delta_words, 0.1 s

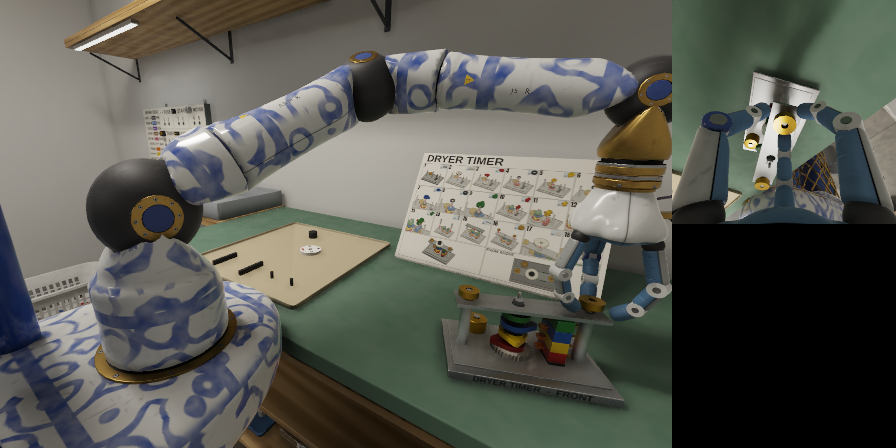R 338 211 357, 0 100 0, -47 0 -88, 36, tips 0 -27 147, 22 13 147, -23 14 147. Base. Camera 320, 0 29 96, 100 0 0

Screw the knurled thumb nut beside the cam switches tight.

R up 1 away 1 ccw 29 open 1t500500500i501501500m500500500 B500500500
